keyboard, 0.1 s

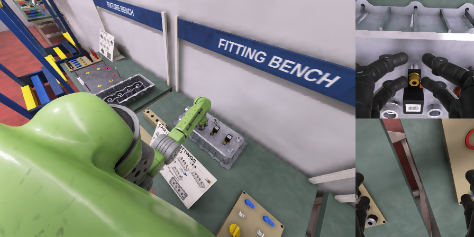R 460 640 -286, 0 100 0, -45 0 89, 126, tips 18 -74 147, 18 74 147, -18 74 147, -18 -74 147. L 153 710 470, 9 99 11, -71 -1 70, 16, tips 18 16 146, 18 -16 147, -18 -16 147, -18 16 147. Base. Head 38 53. Camera 807, 0 80 60, 100 0 0

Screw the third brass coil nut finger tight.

L> d4 s2 k1 q13 l1
